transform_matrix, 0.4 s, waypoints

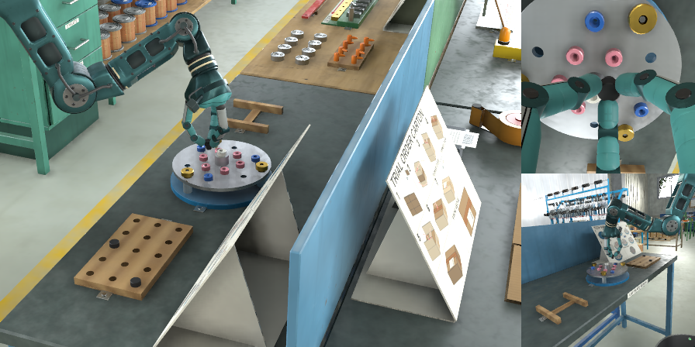R 469 -107 125, 0 -1 -100, -29 96 0, 14, tips 0 -15 152, 14 8 152, -13 8 152. Base. Camera -131 -1537 940, 39 77 -50, 89 -45 1
matrix: -0.957 -0.290 -0.004 0.469 -0.290 0.957 -0.005 -0.107 0.005 -0.004 -1.000 0.125; gripper: 0.014; thumb: 0.000 -0.015 0.152; index: 0.014 0.008 0.152; middle: -0.013 0.008 0.152
base: 0.000 0.000 0.000

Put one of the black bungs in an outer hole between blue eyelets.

matrix: -0.957 -0.292 -0.003 0.548 -0.292 0.957 0.001 -0.052 0.003 0.002 -1.000 0.112; gripper: 0.001; thumb: 0.000 -0.004 0.146; index: -0.001 0.000 0.143; middle: 0.002 -0.001 0.142
base: 0.000 0.000 -0.001
